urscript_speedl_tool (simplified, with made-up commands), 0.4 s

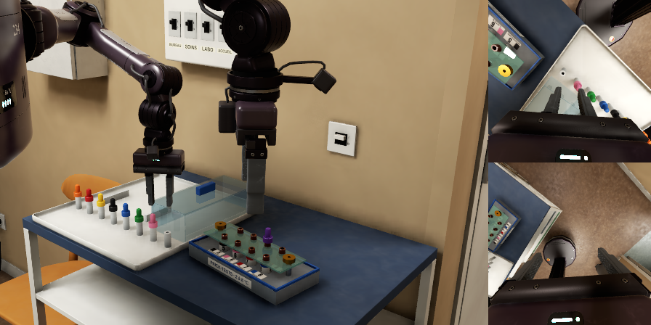R 15 264 700, 0 100 0, 5 0 -100, 110. L -187 504 1236, 1 100 0, -100 1 9, 32. Base. Camera 620, 1 31 95, 100 -2 0

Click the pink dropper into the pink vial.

right: speedl(in_tool([0.001, 0.000, 0.001, 0.00, 0.00, 0.00]), a=5)
right: rq_move(0)
left: speedl(in_tool([-0.015, 0.047, 0.038, 0.01, 0.01, 0.13]), a=5)
left: rq_move(180)
set_base([0.000, 0.000, 0.000])
